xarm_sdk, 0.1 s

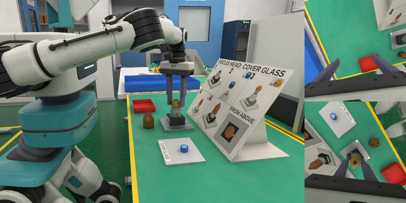R 457 100 901, 0 0 -100, -81 59 -1, 47. L 425 418 986, 0 0 -100, 0 -100 0, 128. Base. Camera 361 -658 1139, 0 96 -29, 100 0 -1
right.set_servo_cartesian([457.3, 100.3, 901.1, -179.7, -0.1, -126.3])
right.set_gripper_position(312)
left.set_servo_cartesian([425.2, 417.7, 985.8, -180.0, 0.0, 0.0])
left.set_gripper_position(850)
base.move(0.0, 0.0, 0.0)

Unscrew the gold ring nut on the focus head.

right.set_servo_cartesian([457.4, 100.2, 901.3, -179.7, -0.1, -152.3])
left.set_servo_cartesian([425.2, 417.8, 985.7, -180.0, 0.0, 0.0])
